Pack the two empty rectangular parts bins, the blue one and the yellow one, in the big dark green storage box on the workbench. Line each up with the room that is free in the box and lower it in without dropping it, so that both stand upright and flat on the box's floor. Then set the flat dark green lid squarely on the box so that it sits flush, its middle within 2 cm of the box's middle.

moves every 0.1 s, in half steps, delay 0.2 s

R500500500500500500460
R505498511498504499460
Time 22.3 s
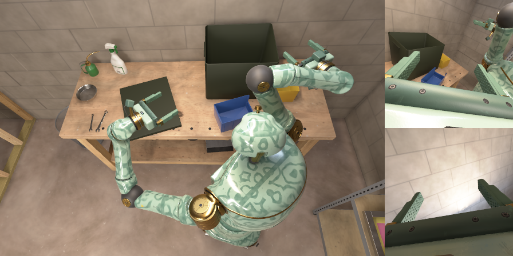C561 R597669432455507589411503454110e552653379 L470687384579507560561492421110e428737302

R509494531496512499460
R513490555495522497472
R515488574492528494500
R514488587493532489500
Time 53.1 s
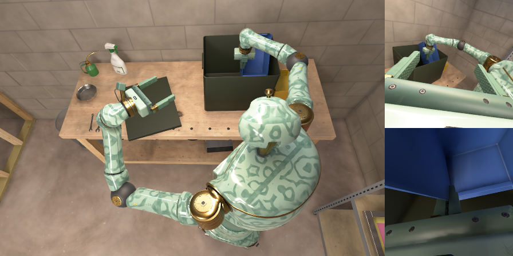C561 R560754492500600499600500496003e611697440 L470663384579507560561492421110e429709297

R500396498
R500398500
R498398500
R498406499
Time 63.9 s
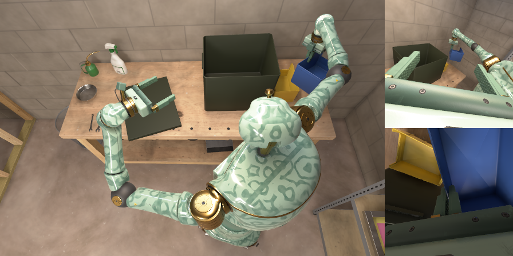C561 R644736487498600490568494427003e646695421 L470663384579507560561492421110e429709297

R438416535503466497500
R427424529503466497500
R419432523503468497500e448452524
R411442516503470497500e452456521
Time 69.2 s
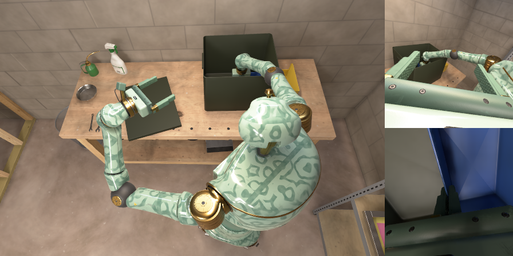C561 R561807497501600500600499499003e588720438 L470663384579507560561492421110e429709297

R501496498
hold
hold
hold
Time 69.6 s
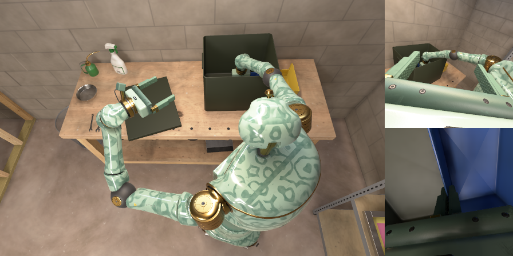C561 R561807497501600501600499499003e589720438 L470663384579507560561492421110e429709297

hold
R500498500
R500500502500500500525
hold
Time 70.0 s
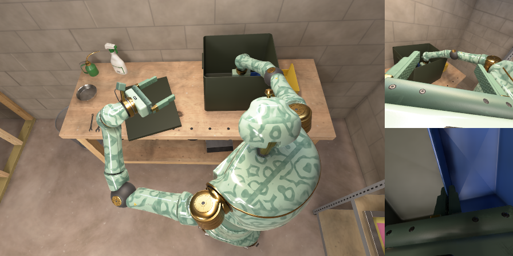C561 R561807497501600500600499499003e589720438 L470663384579507560561492421110e429709297

hold
hold
R502486500
R501466498
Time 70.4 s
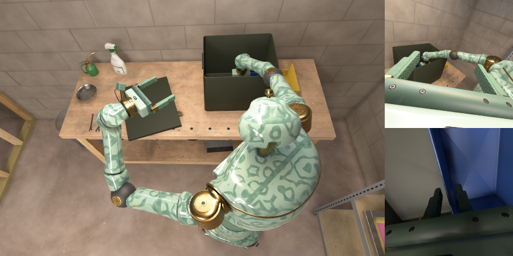C561 R561807497501600500600499499028e588720438 L470663384579507560561492421110e429709297

R500440498
R501418498
R501402498498500500516
R500396498
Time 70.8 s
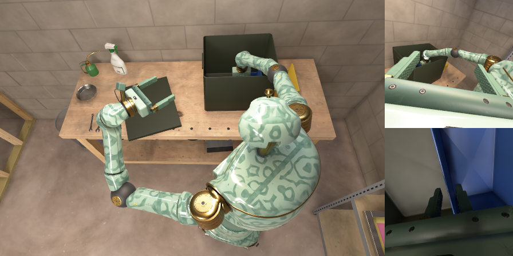C561 R561797497501600501600499499028e597712440 L470663384579507560561492421110e429709297

R500394498
R500394498500500502500e529448501
R510396500502498508500e540450497
R529402501505494513500
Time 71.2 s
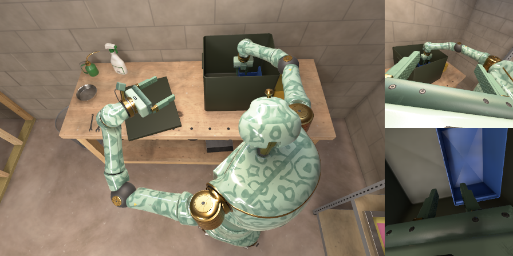C561 R561774497501600501600499499044e605700441 L470663384579507560561492421110e429709297

R548410503506494517500
R561416506506494517500
R568422511505496513500
R573428514504498509500
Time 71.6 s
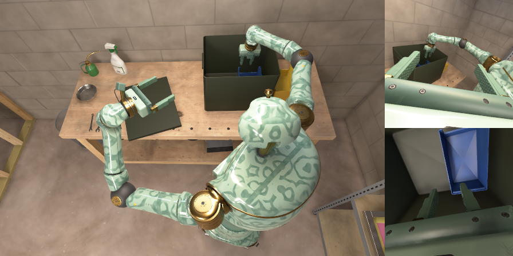C561 R569753498490599505599509503044e620693437 L470663384580507560561492421110e429709297

R578434517504498509500
R585442519504500507500
R592454524503502505500
R595468527505502503500
